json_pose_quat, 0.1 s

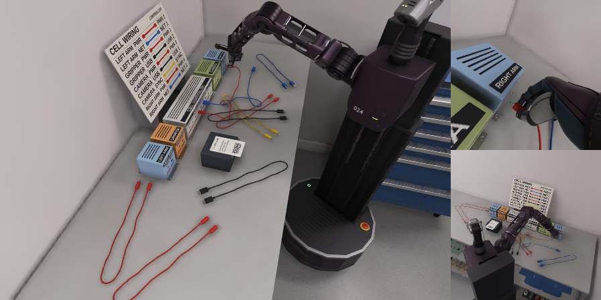R 92 -720 54, 9 -15 -99, -85 -53 0, 7, tips 13 29 104, 21 48 105, 6 48 105, -9 36 47, -18 35 43. Base. Camera 993 237 831, -45 -51 -73, -74 67 0
{"arm": {"position": [0.092, -0.720, 0.054], "rotation": [0.043, 0.871, -0.484, 0.074], "gripper": 0.007, "thumb": [0.013, 0.029, 0.104], "index": [0.021, 0.048, 0.105], "middle": [0.006, 0.048, 0.105], "ring": [-0.009, 0.036, 0.047], "little": [-0.018, 0.035, 0.043]}, "base": [0.000, 0.000, 0.000]}

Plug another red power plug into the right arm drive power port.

{"arm": {"position": [0.096, -0.726, 0.053], "rotation": [0.044, 0.871, -0.484, 0.074], "gripper": 0.000, "thumb": [0.014, 0.044, 0.099], "index": [0.019, 0.040, 0.103], "middle": [0.005, 0.042, 0.102]}}
